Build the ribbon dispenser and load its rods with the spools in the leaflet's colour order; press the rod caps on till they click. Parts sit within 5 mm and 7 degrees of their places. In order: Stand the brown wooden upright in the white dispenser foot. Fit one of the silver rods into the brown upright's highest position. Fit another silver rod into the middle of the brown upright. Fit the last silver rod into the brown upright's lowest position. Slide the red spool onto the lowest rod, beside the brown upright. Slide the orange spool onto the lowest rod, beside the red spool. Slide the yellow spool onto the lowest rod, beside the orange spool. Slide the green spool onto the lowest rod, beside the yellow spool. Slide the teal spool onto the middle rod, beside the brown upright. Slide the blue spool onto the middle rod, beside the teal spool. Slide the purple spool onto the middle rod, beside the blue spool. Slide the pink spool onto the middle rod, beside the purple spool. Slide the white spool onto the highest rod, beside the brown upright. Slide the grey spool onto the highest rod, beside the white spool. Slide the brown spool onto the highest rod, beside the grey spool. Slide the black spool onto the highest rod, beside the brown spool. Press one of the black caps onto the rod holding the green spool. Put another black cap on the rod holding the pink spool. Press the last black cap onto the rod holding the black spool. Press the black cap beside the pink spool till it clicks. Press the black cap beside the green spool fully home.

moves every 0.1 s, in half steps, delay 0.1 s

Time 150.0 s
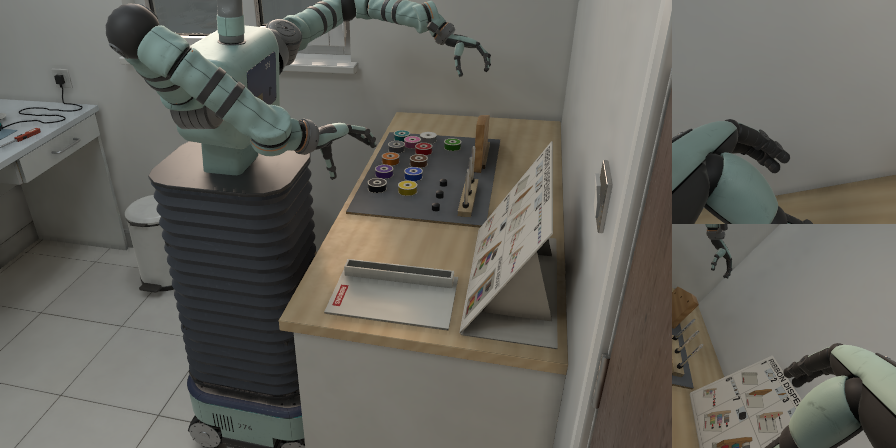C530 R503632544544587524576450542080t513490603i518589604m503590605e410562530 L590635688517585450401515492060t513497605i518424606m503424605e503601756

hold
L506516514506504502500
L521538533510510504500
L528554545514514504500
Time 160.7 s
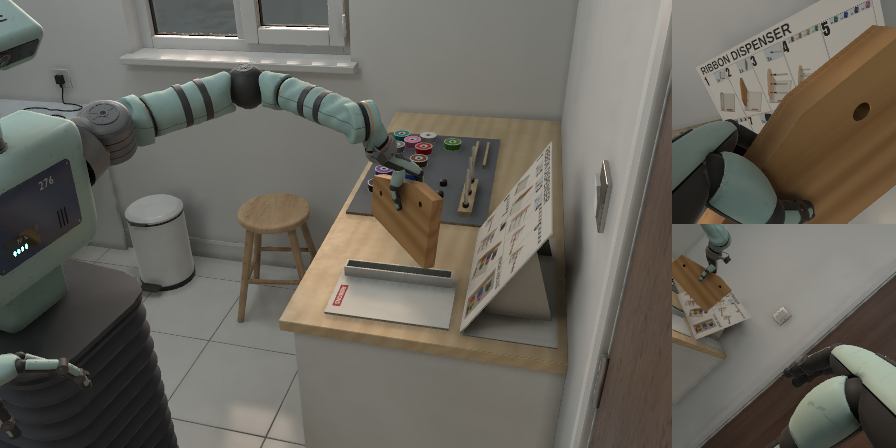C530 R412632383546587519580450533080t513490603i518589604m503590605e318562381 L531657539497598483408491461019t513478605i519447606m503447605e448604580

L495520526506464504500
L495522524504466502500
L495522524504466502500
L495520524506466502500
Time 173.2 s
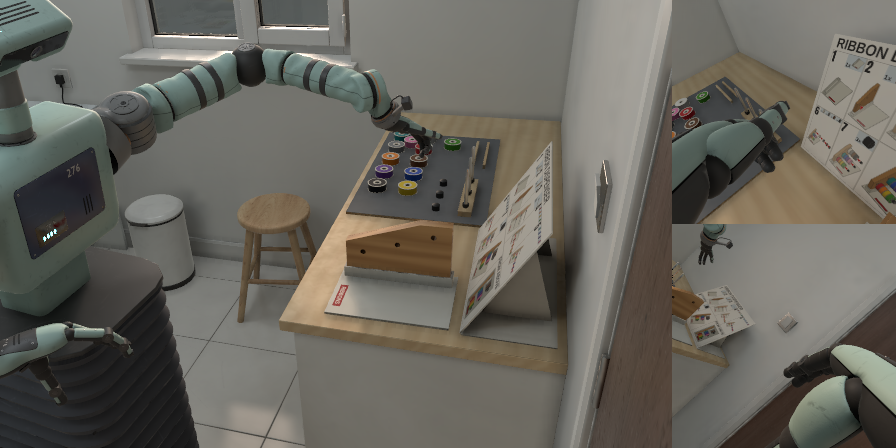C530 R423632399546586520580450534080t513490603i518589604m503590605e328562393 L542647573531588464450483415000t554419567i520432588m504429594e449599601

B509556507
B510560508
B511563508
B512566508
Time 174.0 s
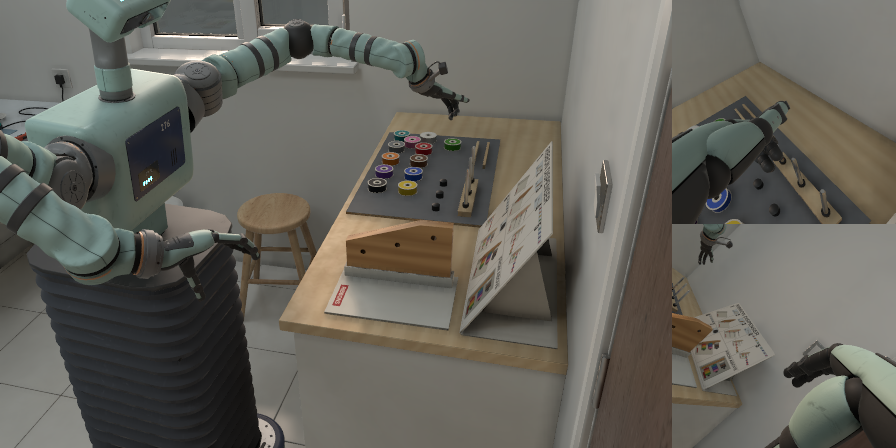C530 R456632450545587522578450538080t513490603i518589604m503590605e361562439 L567648631533588465454483413000t554419567i520432588m504429594e472599653

B511565508
B511562508
B510558507
B509552506
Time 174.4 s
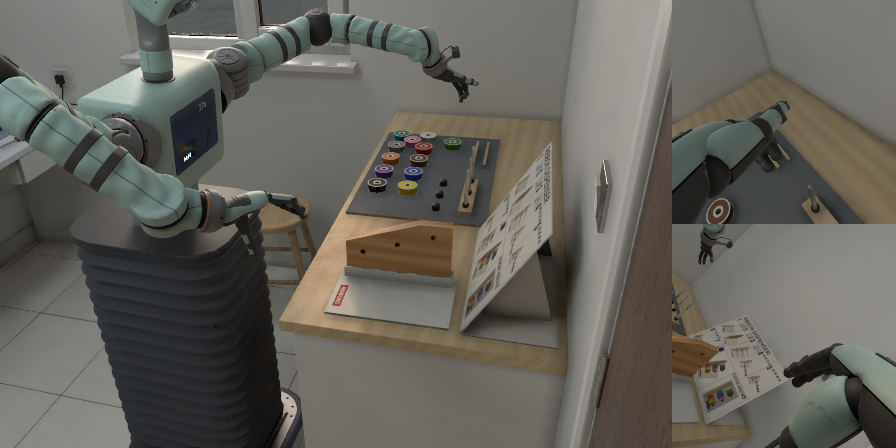C530 R471632475545587523577450539080t513490603i518589604m503590605e378562464 L578648658534588466456482412000t554419567i520432588m504429594e483599681

B508547506
B507541505
B505534504
B504526503
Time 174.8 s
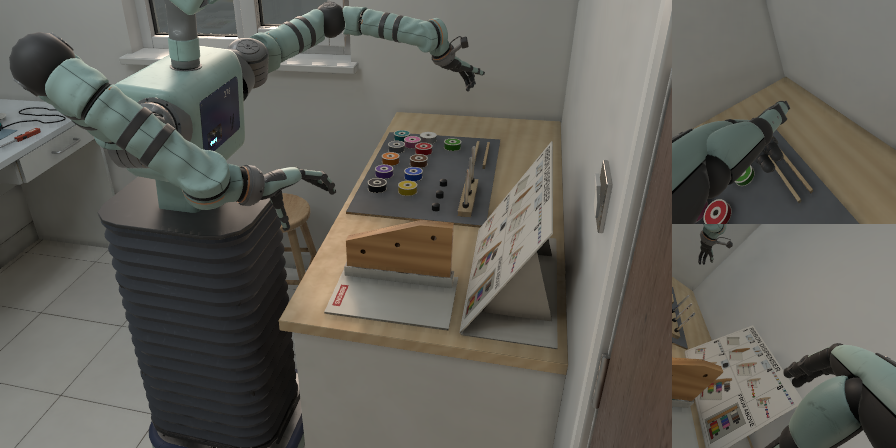C530 R484632497544587523576450541080t513490603i518589604m503590605e389562483 L587648682534588466458482411000t554419567i520432588m504429594e491599701

B503518502
B502510501
hold
hold
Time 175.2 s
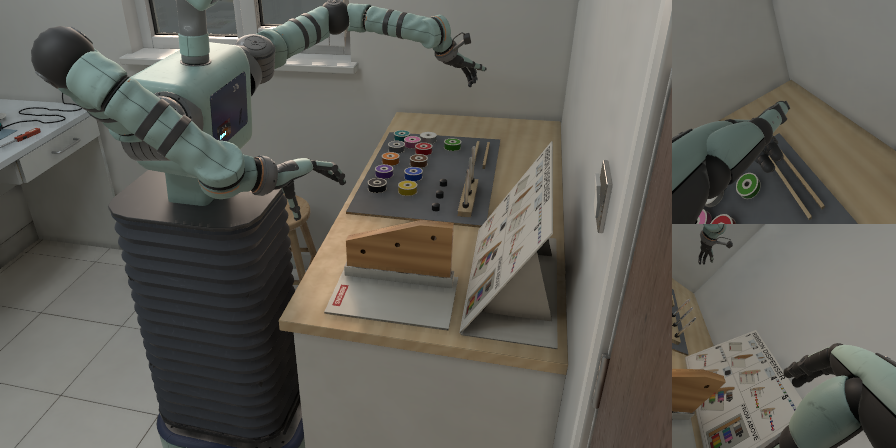C530 R487632504544587524576450541080t513490603i518589604m503590605e394562491 L590648689535588466458482411000t554419567i520432588m504429594e495599710

hold
hold
hold
hold
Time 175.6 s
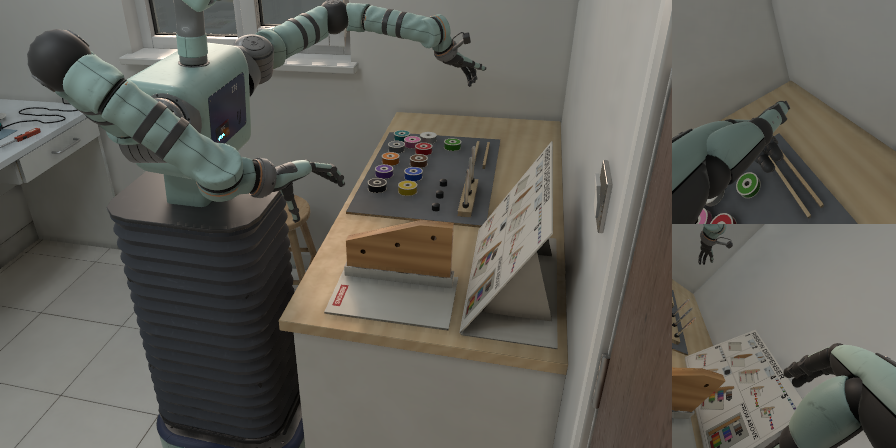C530 R487632503544586524576450541080t513490603i518589604m503590605e394562491 L589647688535588467458483411000t554419567i520432588m504429594e495599710

hold
hold
hold
L498496498
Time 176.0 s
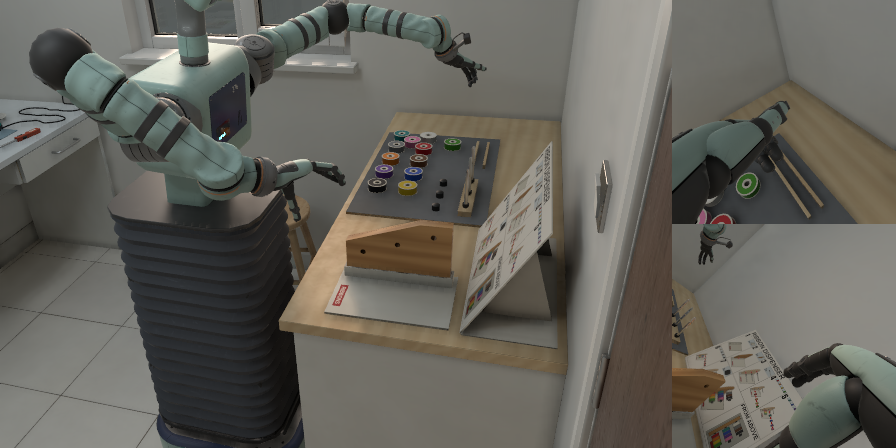C530 R487632503544587524576450541080t513490603i518589604m503590605e394562491 L589648688535588467458483411000t554419567i520432588m504429594e495599710

L504500496498502496500
L514506488492504488500
L527510479485506479500e504524502
Re502502500 L535514469479510471500e504538504
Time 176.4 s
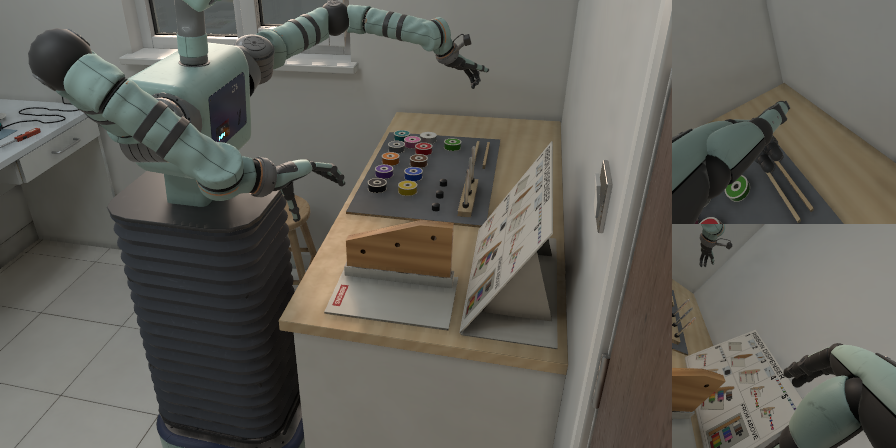C530 R487632503544587524576450541080t513490603i518589604m503590605e394562491 L592649686539584462455482413000t554419567i520432588m504429594e495600710

L539516463473514463500e500544506
L535512459469518459500e494552510
L525510457466524455500e492560512
L513508458462528453500e481564515
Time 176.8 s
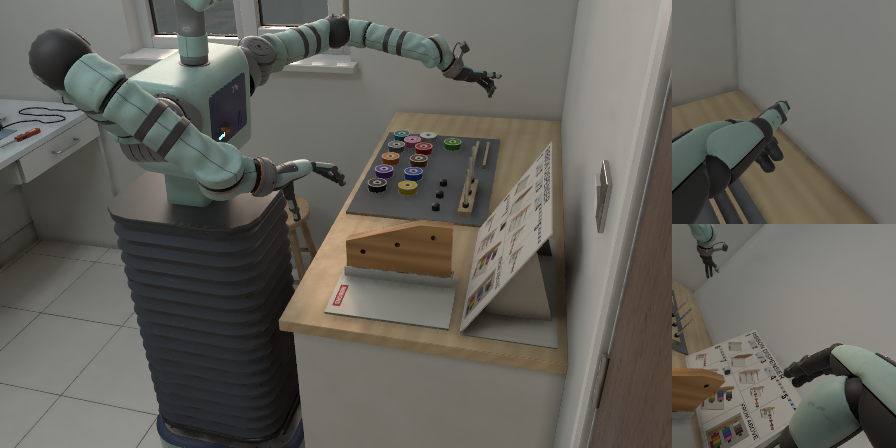C530 R487632503544587524576450541080t513490603i518589604m503590605e394562491 L601652677553562442440479423000t554419567i520432588m504429594e495609711

L495504466462530453500e477566517
L477500475463532457500
L460498485465534461500
L450500494467532465500
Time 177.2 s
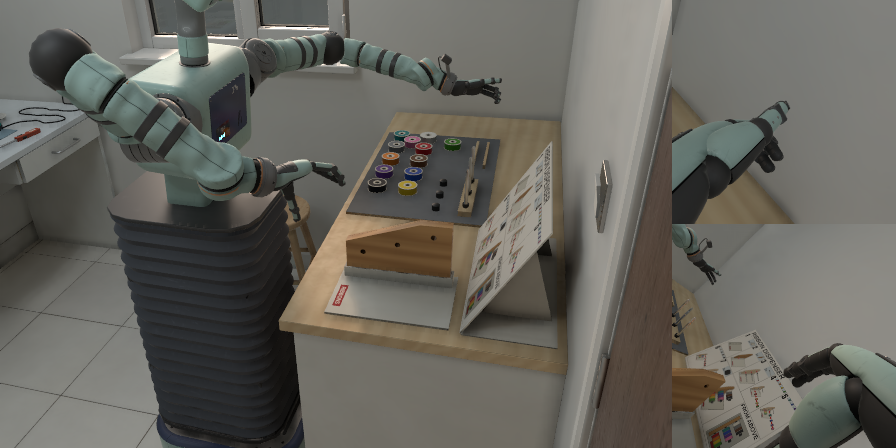C530 R487632503544587524576450541080t513490603i518589604m503590605e394562491 L599652669551525418418484445000t554419567i520432588m504429594e490622715

L444500502473528471500e463550515
L446500506479524479500e468538513
L454500508484520485500e476528509
L466500505488514490500
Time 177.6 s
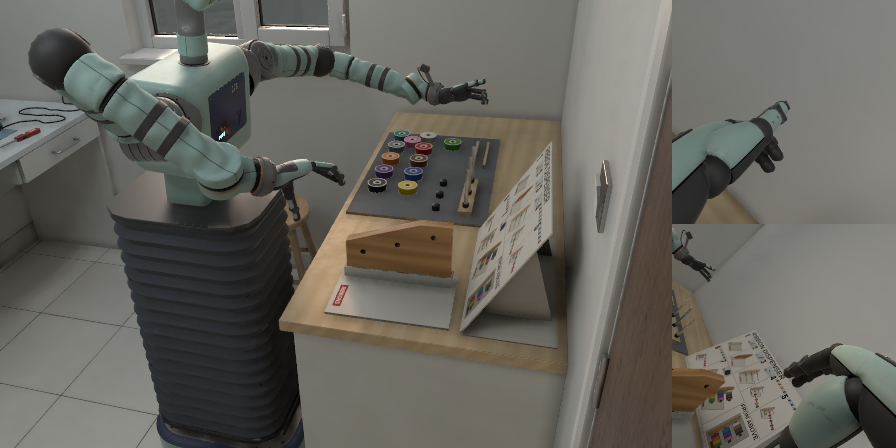C530 R487632503544587524576450541080t513490603i518589604m503590605e394562491 L588652670536501407407493464000t554419567i520432588m504429594e483632718

L482498501494508494500
hold
hold
L500530500
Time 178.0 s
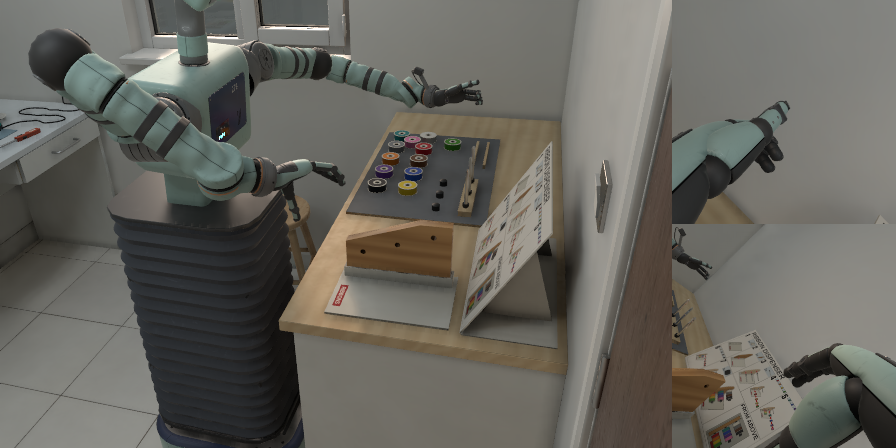C530 R487632503544587524576450541080t513490603i518589604m503590605e394562491 L585652670531497405405495469000t554419567i520432588m504429594e480635719

L502564502
L506584502
L506594504
L506598502
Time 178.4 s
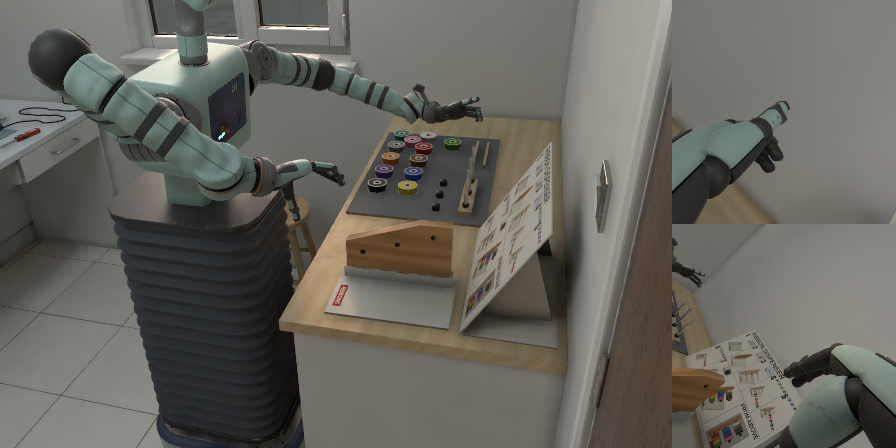C530 R487632503544587524576450541080t513490603i518589604m503590605e394562491 L586664670531497405405495469000t554419567i520432588m504429594e482642715

L506598502
L506582500
L504562500
L502532500
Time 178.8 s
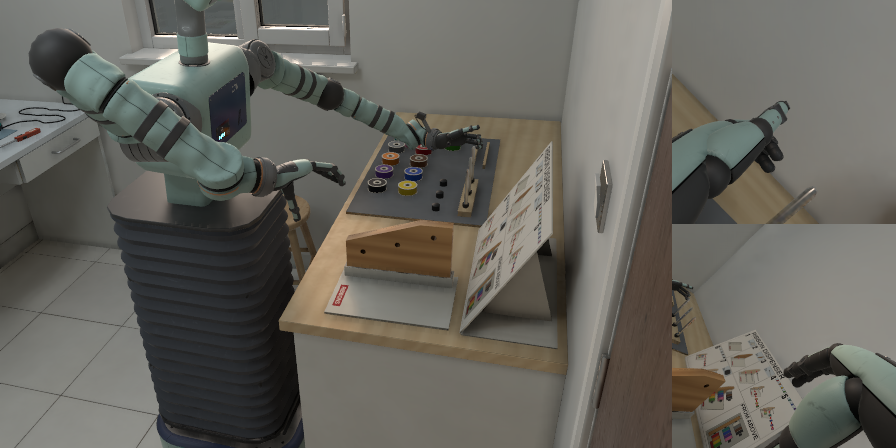C530 R487632503544587524576450541080t513490603i518589604m503590605e394562491 L588687671531496405405495470000t554419567i520432588m504429594e488653703

L498508500
hold
hold
hold
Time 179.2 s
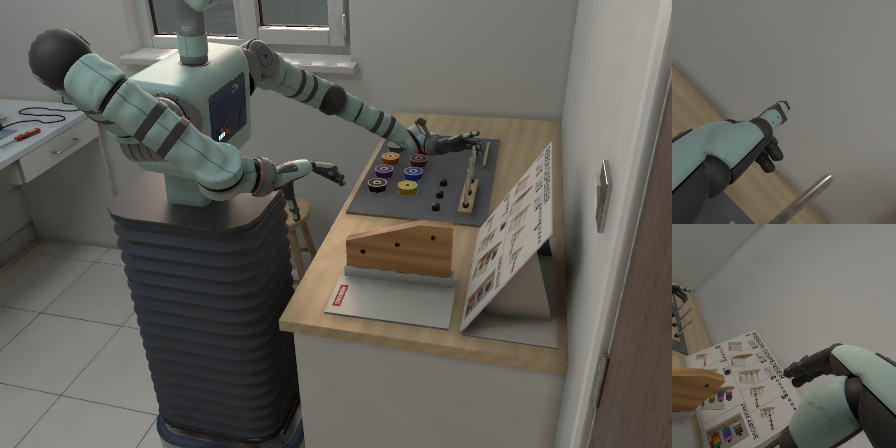C530 R487632503544587524576450541080t513490603i518589604m503590605e394562491 L588690671531497405405495469000t554419567i520432588m504429594e490655699

hold
L500496500
L500496502
hold
hold
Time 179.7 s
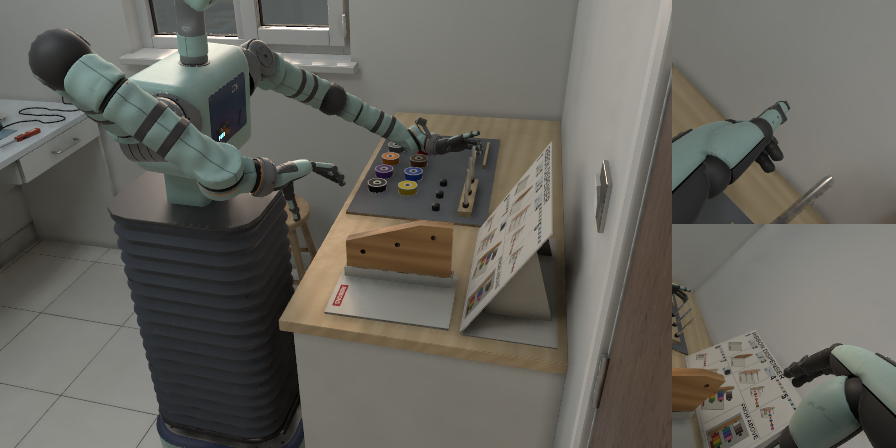C530 R487632503544587524576450541080t513490603i518589604m503590605e394562491 L588690671531497405405495469000t554419567i520432588m504429594e490655698

hold
L501496482
L501496464
L501496458
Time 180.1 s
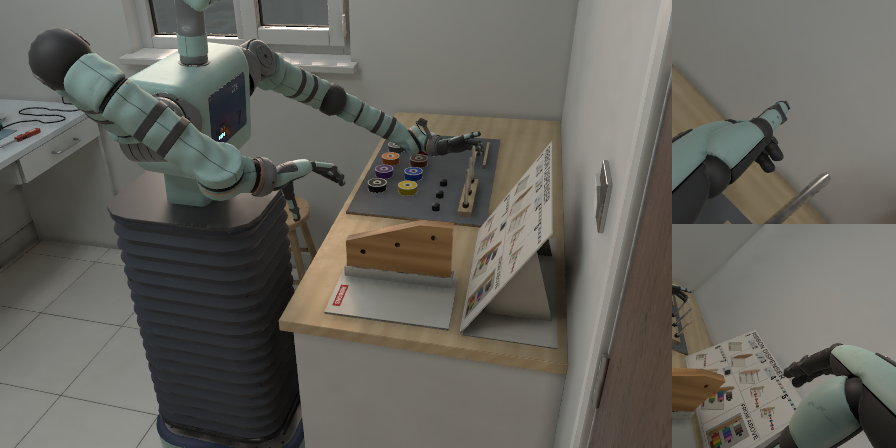C530 R487632503544587524576450541080t513490603i518589604m503590605e394562491 L588690669531497405405495469000t554419567i520432588m504429594e490655698

L501496458
L503496460
L503496460
L501496460
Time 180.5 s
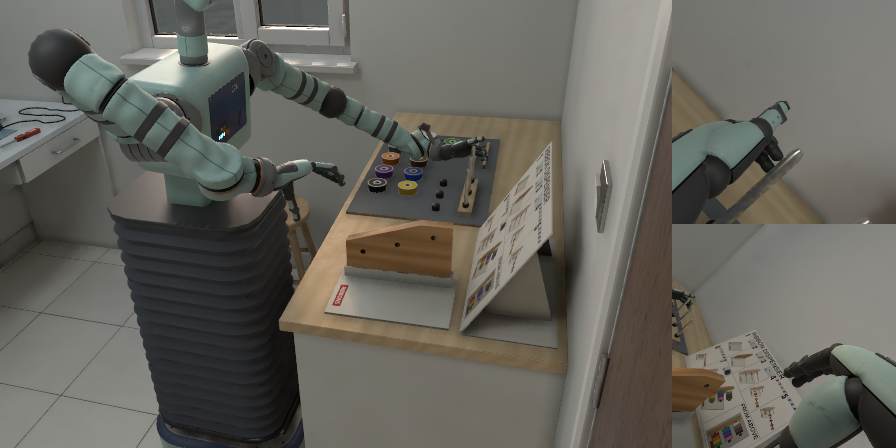C530 R487632503544587524576450541080t513490603i518589604m503590605e394562491 L589690660531497405405495469000t554419567i520432588m504429594e490657697

L501496464
L499496480
hold
L498498500
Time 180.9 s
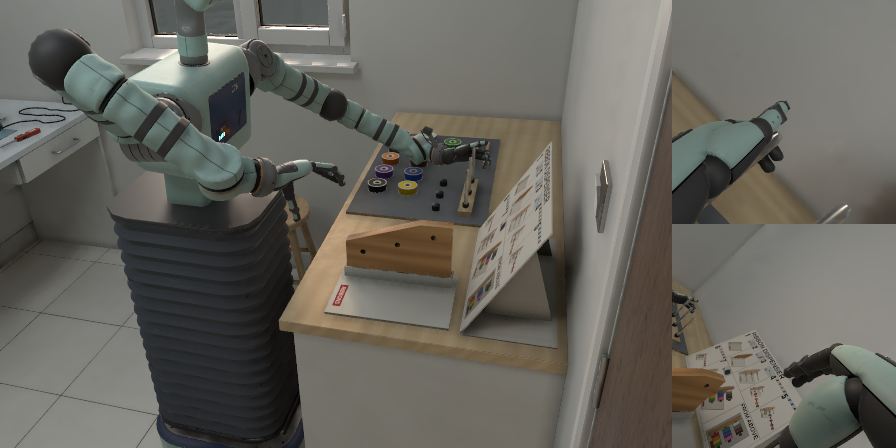C530 R487632503544587524576450541080t513490603i518589604m503590605e394562491 L590690653531497405405495469000t554419567i520432588m504429594e490658695

hold
L498496500
hold
Li499507497m500507497
Li499511494m500512493
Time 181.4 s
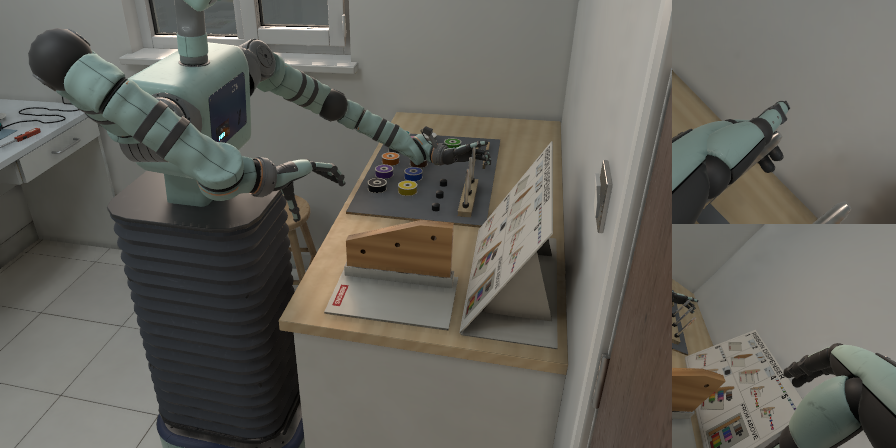C530 R487632503544587524576450541080t513490603i518589604m503590605e394562491 L590690653531497405405495469000t554419567i520432588m504429593e490658695

Li499511494m500512493
Li500509493m500511492
Li500508492m500509492
Li500507492m500508491
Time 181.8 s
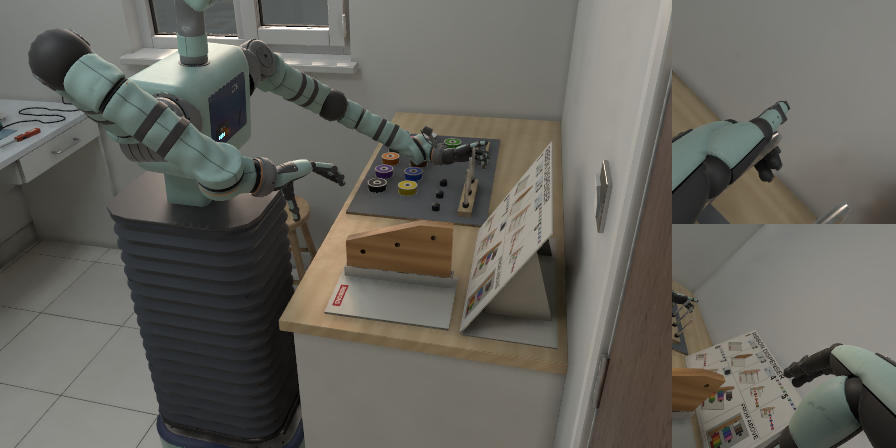C530 R487632503544587524576450541080t513490603i518589604m503590605e394562491 L590690653531497405405495469000t554419567i519444581m504443586e490658695

Li500506492m500507491
Li500505491m500506491
Li500505491m500506490
Li500505491m500505490
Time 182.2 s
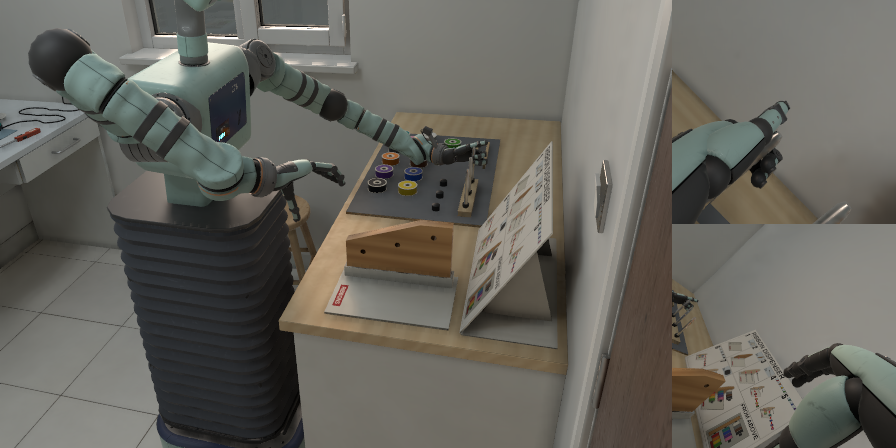C530 R487632503544587524576450541080t513490603i518589604m503590605e394562491 L590690653531497405405495469000t554419567i519453569m504453573e490658695

Li500505491m500505490
Li500500501m500502497
Li500500499
Li500500499m500500499
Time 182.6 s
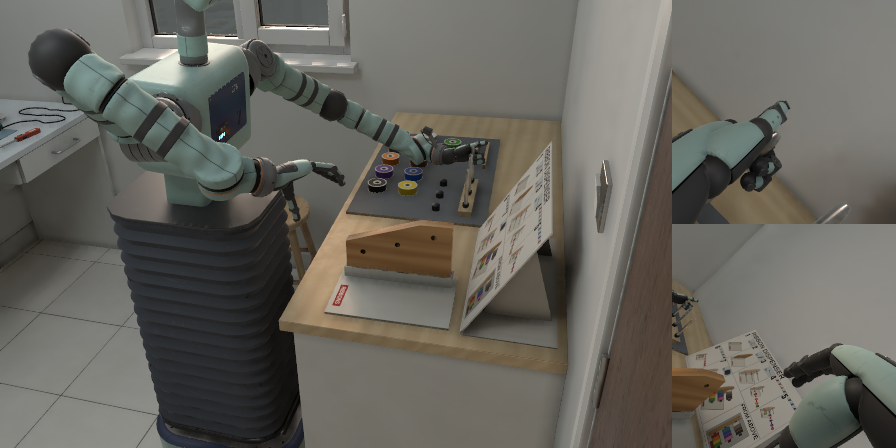C530 R487632503544587524576450541080t513490603i518589604m503590605e394562491 L590690653531497405405495469000t554419567i519458563m504458563e490658695

hold
Li500500497m500500497
Li500500497m500500496
Li500500497
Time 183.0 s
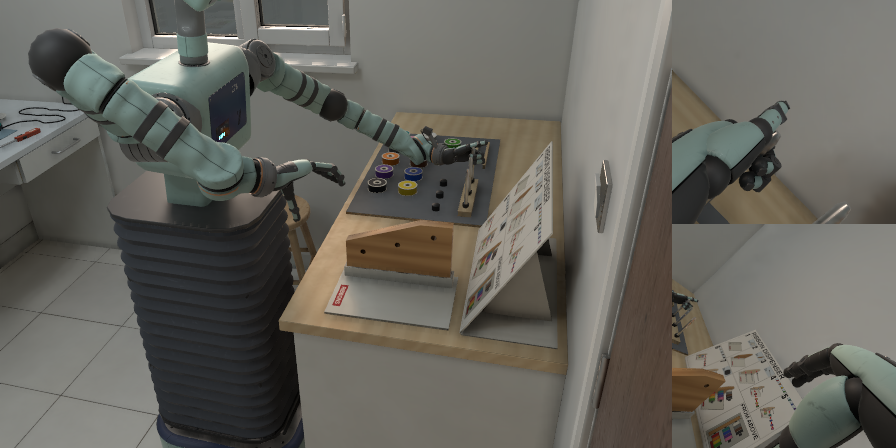C530 R487632503544587524576450541080t513490603i518589604m503590605e394562491 L590690653531497405405495469000t554419567i519458560m504458561e490658695

Li500500496m500500496
Li500500496m500500496
L498496500498500500500i500500496m500500496
L502494500496500500500t498499500i500500496m500500496
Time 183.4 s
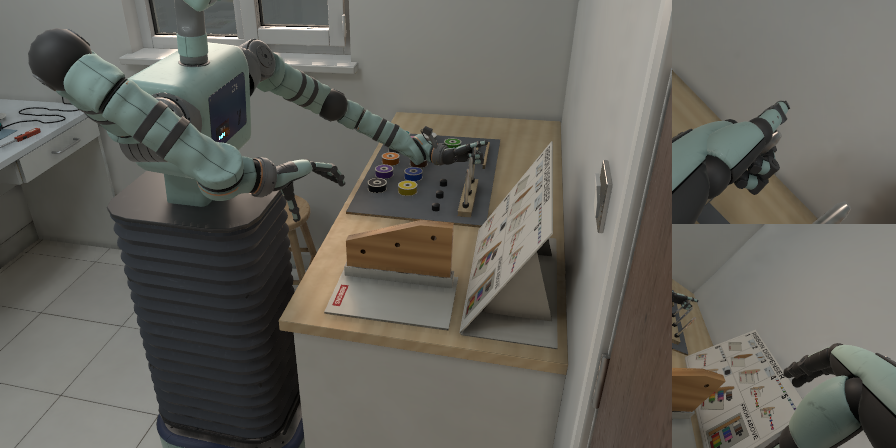C530 R487632503544587524576450541080t513490603i518589604m503590605e394562491 L590690653531497405405495469000t554419567i519458556m504458556e490658695

L504492498496500500500t497499500m500499496
L504492498496500500500i501499497m500499496
L504492498494500498500t497499499i501499497m500499496
L506492498494498498500t496498499m500499496
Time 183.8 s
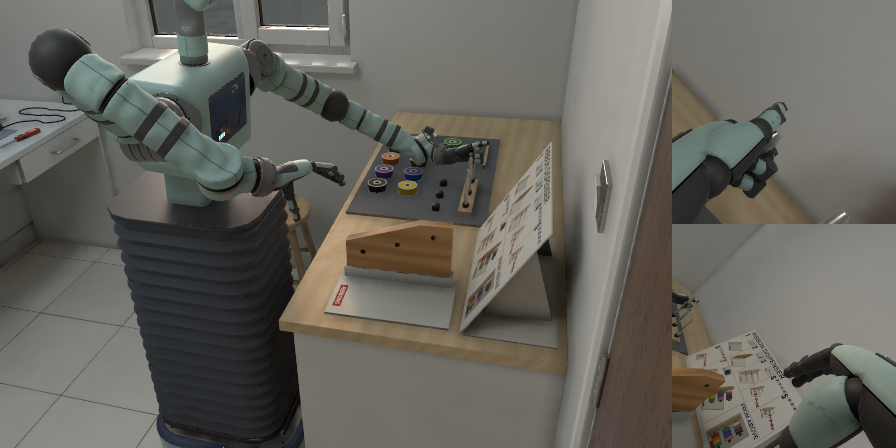C530 R487632503544587524576450541080t513490603i518589604m503590605e394562491 L591689653531493405405494469000t551418567i519458552m504458553e491658693

L506490498494498500500t496498499i500499497m500499496
L504488498494500500500t496498499i500499497m500499497
L504488498494500500500i500500498m500500498
L504482498m500500498
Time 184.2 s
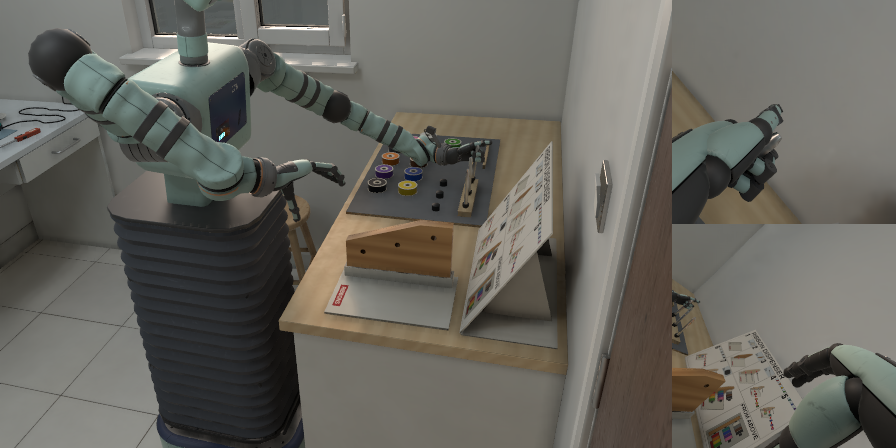C530 R487632503544587524576450541080t513490603i518589604m503590605e394562491 L593687653532489406405493469000t547416566i519459550m504460550e493658691

L500472498500500500500i500500498
L498462500502500500500m500499498
L498452496504500500500i500499500m500499500
L503450484514498502500i500499500
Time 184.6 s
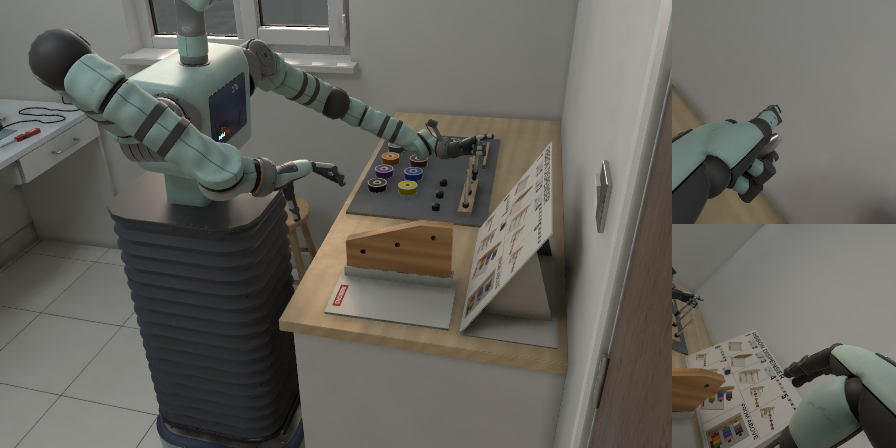C530 R487632503544587524576450541080t513490603i518589604m503590605e394562491 L594681652532489406405493469000t546416565i519460549m504461549e492657694

L507452470526498503500m500499499
L507456464532496501500m500499499
L507460460534496501500
L507460458536496503500
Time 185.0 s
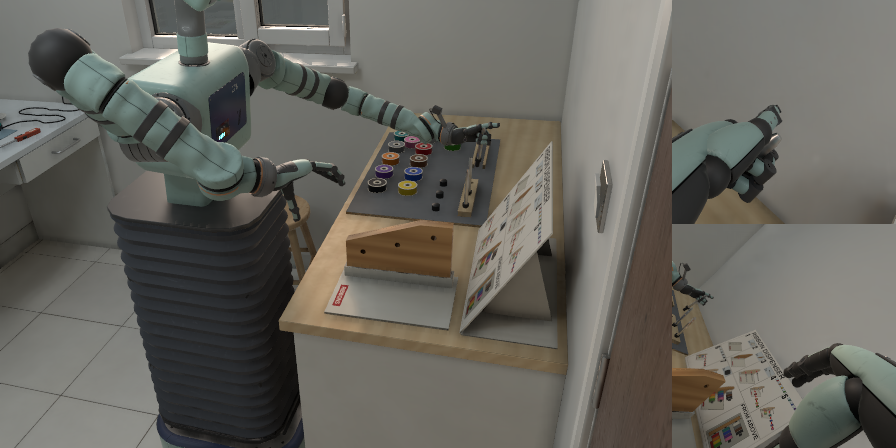C530 R487632503544587524576450541080t513490603i518589604m503590605e394562491 L595673646534508406406497465000t546416565i519460550m504461549e492651700

L507460460536496503500
L507460460536496503500
L507462458536496503500
L507462458538496503500i500499499
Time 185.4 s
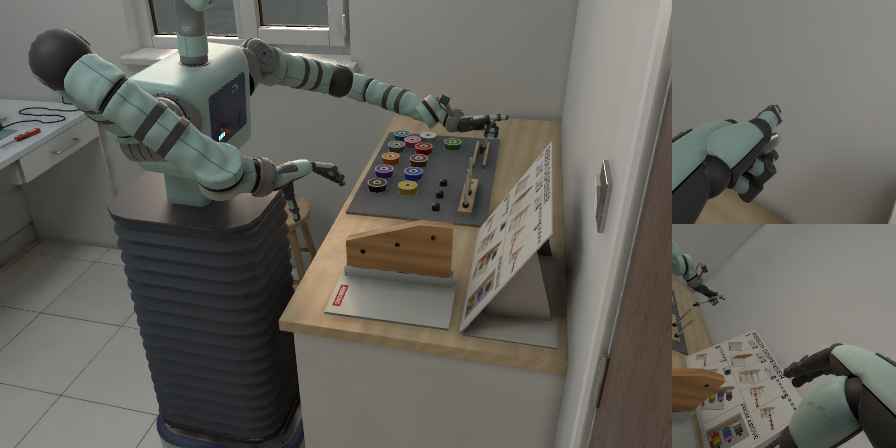C530 R487632503544587524576450541080t513490603i518589604m503590605e394562491 L598666638537530412407504463000t546416565i519460550m504461549e496643701

L509462460538496503500m500499498e539432481
L509462460536496503500i500499498e537436475
L507460458536496503500e537440467
L507462456538496503500i500499497m500498496e535446459
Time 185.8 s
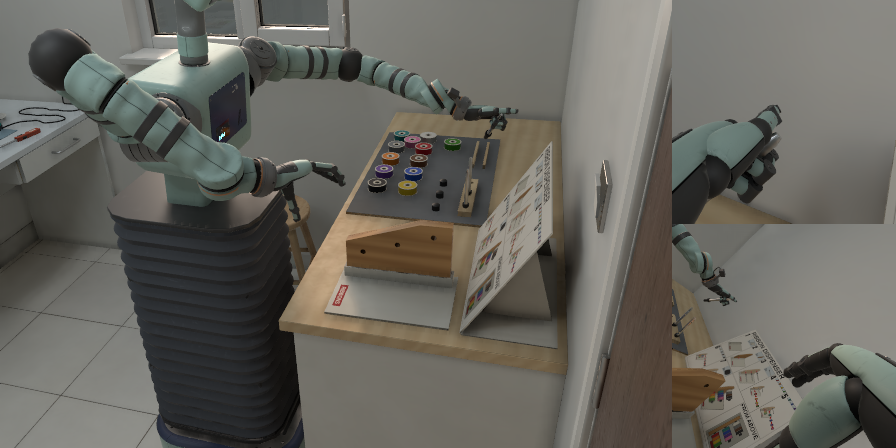C530 R487632503544587524576450541080t513490603i518589604m503590605e394562491 L600659628539556427409513462000t546416565i519460549m504461548e504630698

L507462458536496503500e532454455
L505466464530496503500
L503472472524498501500m500498497
L501484484514500500500
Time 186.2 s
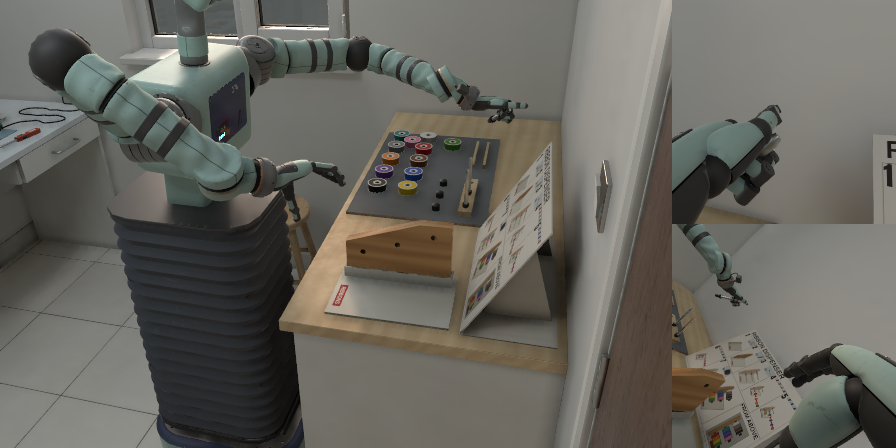C530 R487632503544587524576450541080t513490603i518589604m503590605e394562491 L602652620539573444409521463000t546416565i519461548m504462546e510620689

hold
hold
hold
hold
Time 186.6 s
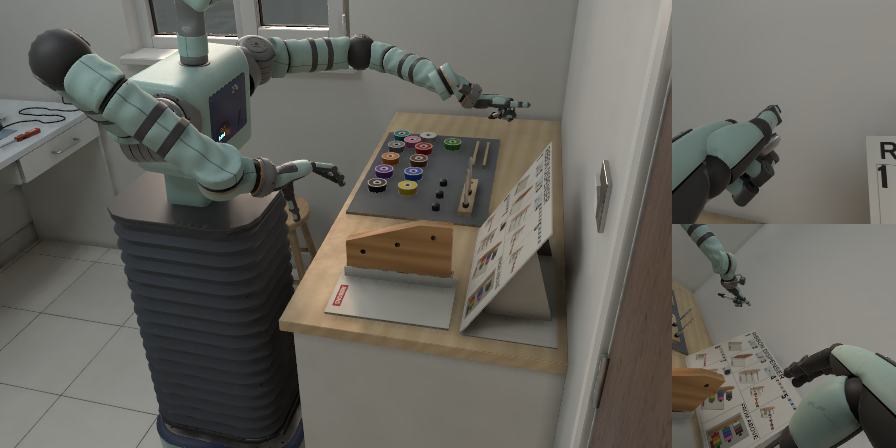C530 R487632503544587524576450541080t513490603i518589604m503590605e394562491 L603651618539575447409522464000t546416565i519461547m504462545e512618686

hold
L498498502
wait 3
B499497496
B496490486
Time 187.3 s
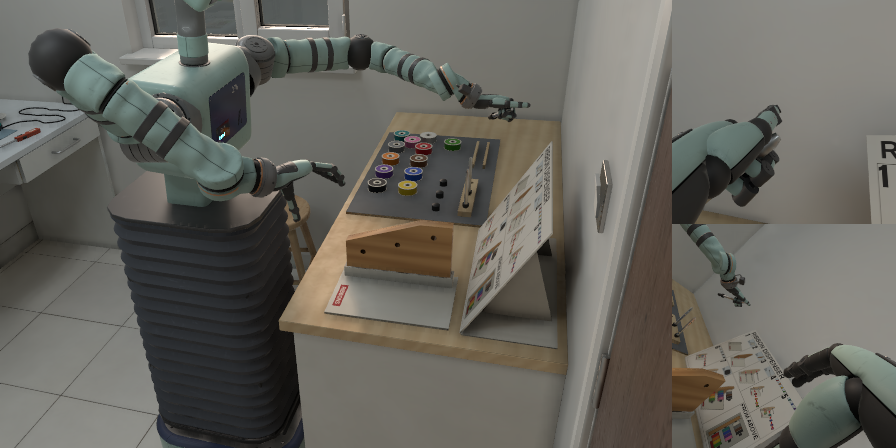C530 R487632503544587524576450541080t513490603i518589604m503590605e394562491 L603651619539575447409522464000t546416565i519461547m504462545e512618686

B492479471
B488468457
B484460445
B482454436
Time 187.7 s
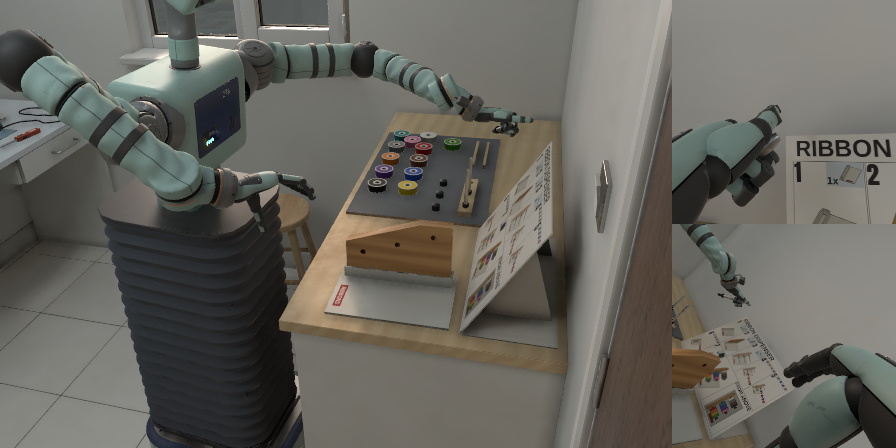C530 R474632491546587520579450535080t513490603i518589604m503590605e379562486 L599652597534575443406521472000t546416565i519461547m504462545e513618671

B480450431
L498498506500498500500 B479449430
B480451433
L500496506 B482456439
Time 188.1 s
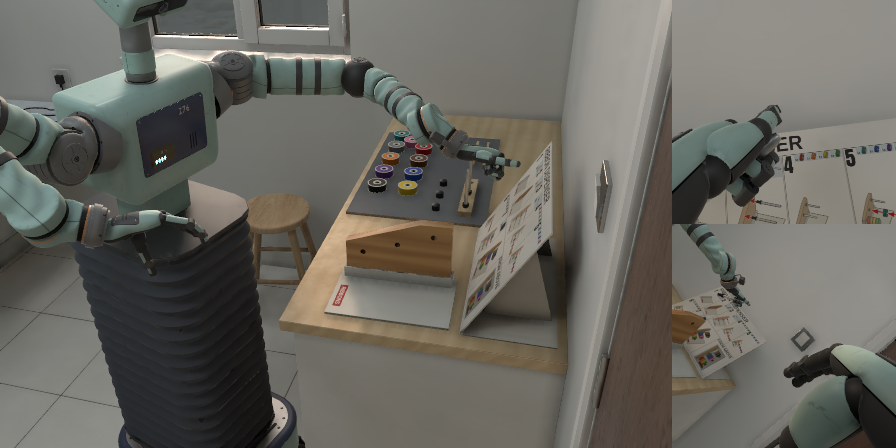C530 R427633459549586509585450515080t513490603i518589604m503590605e340562478 L573651533521575438403522494000t546416565i519461547m504462545e509618632

B485463449
B489472461
B493482476
B498493491
